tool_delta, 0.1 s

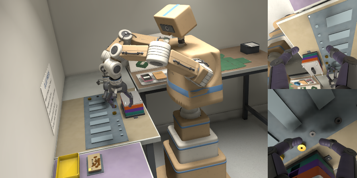R -249 779 1694, 0 100 0, 48 0 87, 37, tips 0 -31 131, 0 23 131. L -142 628 1295, 2 97 24, -99 0 10, 68, tips 0 43 146, 0 -42 147. Base. Camera 810, -5 39 92, 99 12 0

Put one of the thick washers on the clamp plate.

R500500501500500500494t500506499i500499500 L500500500500500500501t500501500i500500500 B500500500
